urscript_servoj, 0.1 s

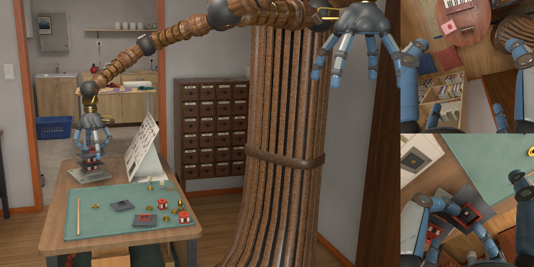R joints 82 75 -115 89 74 -65 33, 542 -606 179, 0 0 -100, 94 -34 0, 39, tips 0 -31 163, 115 0 177, 1 27 164, -116 0 177. L joints -15 88 74 118 -96 -105 -13, 472 563 607, 0 0 -100, 0 -100 0, 195, tips 0 110 179, 110 0 179, 0 -110 179, -110 0 179. Torso joints 601. Base. Camera 1467 983 721, -69 -67 -25, -70 72 1
servoj([1.4391, 1.3011, -2.0146, 1.5511, 1.2867, -1.1354, 0.5824]) # right
rq_move(204) # right
set_thumb([0.000, -0.031, 0.163]) # right
set_index([0.115, 0.000, 0.177]) # right
set_middle([0.001, 0.027, 0.164]) # right
set_ring([-0.116, 0.000, 0.177]) # right
servoj([-0.2641, 1.5432, 1.2847, 2.0512, -1.6813, -1.8345, -0.2272]) # left
rq_move(0) # left
set_thumb([0.000, 0.110, 0.179]) # left
set_index([0.110, 0.000, 0.179]) # left
set_middle([0.000, -0.110, 0.179]) # left
set_ring([-0.110, 0.000, 0.179]) # left
set_torso([0.601])
set_base([0.000, 0.000, 0.0000])

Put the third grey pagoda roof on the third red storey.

servoj([1.4892, 1.3137, -2.0091, 1.4990, 1.3227, -1.1345, 0.4090]) # right
rq_move(224) # right
set_thumb([0.000, -0.025, 0.160]) # right
set_middle([-0.001, 0.017, 0.158]) # right
set_base([0.000, 0.000, -0.0003])
